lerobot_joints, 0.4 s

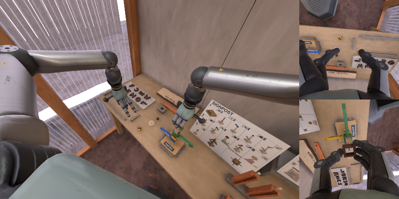R joints 100 11 -109 90 -71 15 15, 508 -4 286, -8 4 -100, -90 42 9, 29, tips 0 -23 145, 23 18 145, 0 24 147, -23 19 146. L joints 106 60 -117 102 -75 7 17, 501 370 282, -2 -4 -100, 40 91 -4, 48, tips 0 34 145, 23 -102 129, 0 -32 147, -23 -102 129. Torso joints 927. Base. Camera 131 34 834, 64 26 -73, 37 -93 0
{"right_j1.pos": 100.3, "right_j2.pos": 10.7, "right_j3.pos": -109.3, "right_j4.pos": 90.4, "right_j5.pos": -70.7, "right_j6.pos": 14.6, "right_j7.pos": 15.0, "right_grip.pos": 23, "right_thumb_x.pos": 0.0, "right_thumb_y.pos": -23.1, "right_thumb_z.pos": 144.6, "right_index_x.pos": 23.0, "right_index_y.pos": 18.1, "right_index_z.pos": 145.4, "right_middle_x.pos": 0.0, "right_middle_y.pos": 23.7, "right_middle_z.pos": 146.8, "right_ring_x.pos": -23.0, "right_ring_y.pos": 19.0, "right_ring_z.pos": 146.0, "left_j1.pos": 105.7, "left_j2.pos": 59.7, "left_j3.pos": -116.8, "left_j4.pos": 102.0, "left_j5.pos": -74.8, "left_j6.pos": 6.8, "left_j7.pos": 17.3, "left_grip.pos": 38, "left_thumb_x.pos": 0.0, "left_thumb_y.pos": 33.6, "left_thumb_z.pos": 144.7, "left_index_x.pos": 23.0, "left_index_y.pos": -102.2, "left_index_z.pos": 129.2, "left_middle_x.pos": 0.0, "left_middle_y.pos": -32.4, "left_middle_z.pos": 146.7, "left_ring_x.pos": -23.0, "left_ring_y.pos": -102.4, "left_ring_z.pos": 129.2, "t1.pos": 926.9, "forward.pos": 0.0, "left.pos": 0.0, "turn_left.pos": 0.0}

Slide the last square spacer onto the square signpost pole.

{"right_j1.pos": 98.9, "right_j2.pos": 10.0, "right_j3.pos": -110.0, "right_j4.pos": 89.5, "right_j5.pos": -69.7, "right_j6.pos": 13.1, "right_j7.pos": 15.0, "right_grip.pos": 12, "right_thumb_x.pos": 0.0, "right_thumb_y.pos": -13.2, "right_thumb_z.pos": 141.6, "right_index_x.pos": 23.0, "right_index_y.pos": 16.8, "right_index_z.pos": 144.9, "right_middle_x.pos": 0.0, "right_middle_y.pos": 12.9, "right_middle_z.pos": 143.3, "right_ring_x.pos": -23.0, "right_ring_y.pos": 18.2, "right_ring_z.pos": 146.3, "left_j1.pos": 105.7, "left_j2.pos": 59.8, "left_j3.pos": -116.8, "left_j4.pos": 102.0, "left_j5.pos": -74.8, "left_j6.pos": 6.8, "left_j7.pos": 17.3, "left_grip.pos": 39, "left_thumb_x.pos": 0.0, "left_thumb_y.pos": 34.3, "left_thumb_z.pos": 144.7, "left_index_x.pos": 23.0, "left_index_y.pos": -101.9, "left_index_z.pos": 129.7, "left_middle_x.pos": 0.0, "left_middle_y.pos": -32.3, "left_middle_z.pos": 146.8, "left_ring_x.pos": -23.0, "left_ring_y.pos": -102.3, "left_ring_z.pos": 129.3, "t1.pos": 926.9, "forward.pos": 0.0, "left.pos": 0.0, "turn_left.pos": 0.0}
